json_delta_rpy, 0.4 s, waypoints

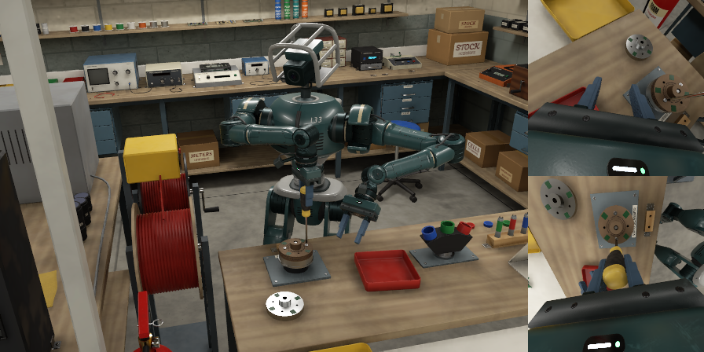R 458 109 253, 0 0 -100, -77 -63 0, 29. L 487 250 159, 67 -23 -71, -32 -95 0, 50. Base. Camera 1789 441 962, -86 -30 -42, -32 95 -3

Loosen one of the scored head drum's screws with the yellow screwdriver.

{"right": {"position": {"x": -1.8, "y": -1.8, "z": 0.0}, "rotation": {"roll": 0.0, "pitch": 0.0, "yaw": -54.7}, "grip": 0.00}, "left": {"position": {"x": -0.1, "y": 0.1, "z": -0.2}}, "base": {"forward": 0.0, "left": 0.1, "turn_left": 0.0}}
